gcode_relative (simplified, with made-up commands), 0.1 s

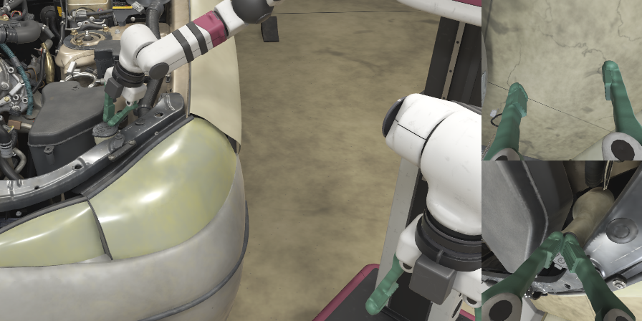R 329 -633 790, 20 -37 -90, -8 91 -40, 0. L 559 218 980, 0 -1 -100, 0 100 -1, 100. Camera 967 322 1454, -61 -54 -57, -66 75 0

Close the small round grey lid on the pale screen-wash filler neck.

T1 G91 G1 X0.0 Y0.0 Z0.0 A0.0 B0.0 C0.0 S0.4
